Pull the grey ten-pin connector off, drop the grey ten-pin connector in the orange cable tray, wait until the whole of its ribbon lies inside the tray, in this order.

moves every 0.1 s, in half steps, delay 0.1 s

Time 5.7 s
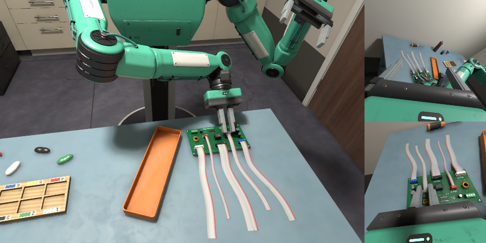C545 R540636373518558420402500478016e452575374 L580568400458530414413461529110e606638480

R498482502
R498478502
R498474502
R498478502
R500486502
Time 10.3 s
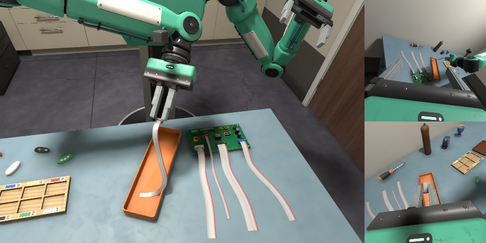C545 R489600348477561424404500529016e415533370 L580568400458530414413461529110e605638480

R512580570515502496500e536548489
R510578560515502496500e528556488
R508576554515500496500e520556489
R508568544513498496500e517550492
R505560535511500495500e511544493
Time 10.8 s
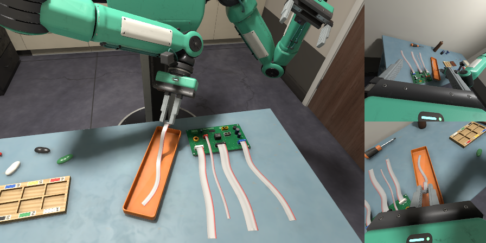C545 R493621365479571433404500529016e424544368 L580568400458530414413461529110e605638480

R503546525511500495500
R501536518508500497500
R500524512504500499500
R499512508502500498500
R499504504
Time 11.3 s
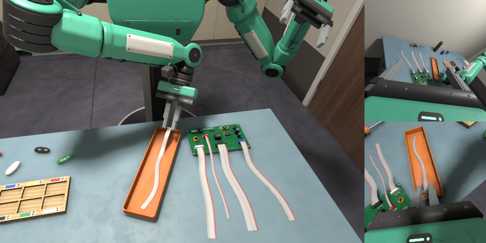C545 R494631370481576438404500529016e426553367 L580568400458530414413461529110e605638480

hold
hold
hold
R498506502
R496512501
R496516501
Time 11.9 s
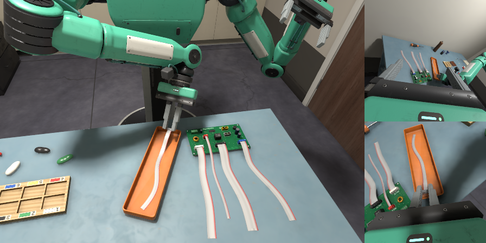C545 R494633370481576438404500529016e426554367 L580568400458530414413461529110e605638480

R498516502
R498516502
R498514502500498500512
hold
R498500502500500500500
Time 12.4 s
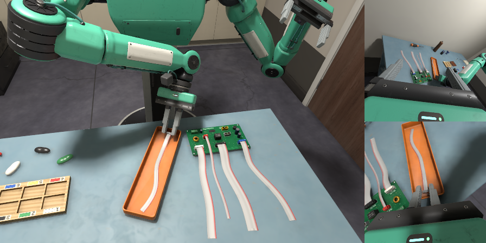C545 R494637370482576438404500529028e427557367 L580568400458530414413461529110e605638480

hold
R498496502
R498484502
R498468502500500500508
R498448502498500502500e496464501
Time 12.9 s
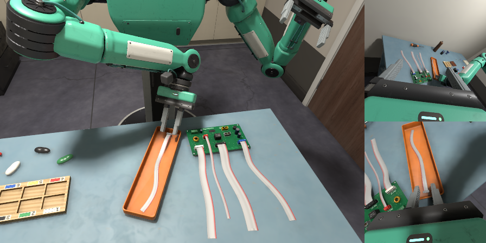C545 R493635370481576438404500529028e426557367 L580568400458530414413461529110e605638480

R498432502494500501534e503452507
R500416500485500504500e516426512
R500408500479500507540e531400523
R500406502475500507500e543382536
R498416502477502507521e537398538
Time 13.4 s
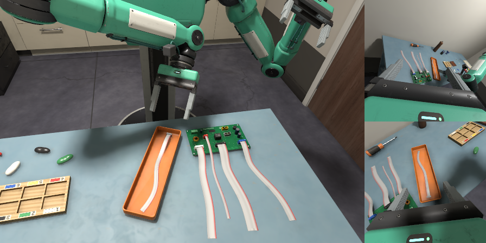C545 R493615370479568430404500529097e429539369 L580568400458530414413461529110e605638480

R498434500481502505500e527420534
R498456500487500504500e524438532
R498476502e515462522
hold
hold
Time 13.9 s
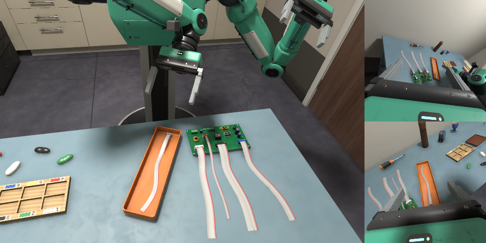C545 R493602370476558422404500529110e436519378 L580568400458530414413461529110e605638480

R498498500
hold
R498498502498500500500
hold
hold
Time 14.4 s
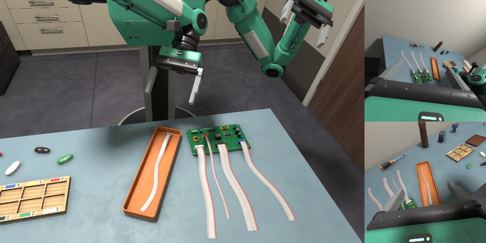C545 R493602369476557421404500529110e436519378 L580568400458530414413461529110e605638480

hold
hold
hold
hold
hold
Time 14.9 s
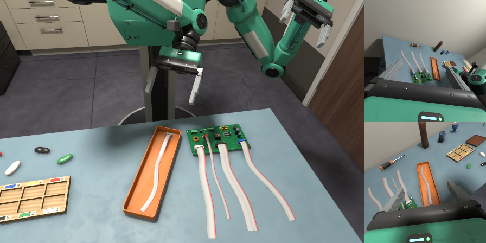C545 R493602369476557421404500529110e437519378 L580568400458530414413461529110e605638480

hold
hold
hold
hold
hold
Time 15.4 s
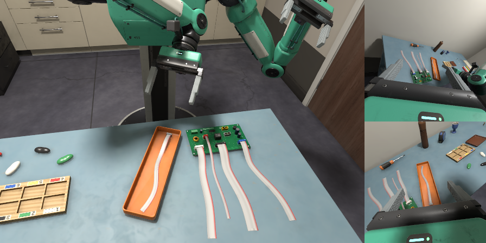C545 R493602369476557421404500529110e437519378 L580568400458530414413461529110e605638480

done
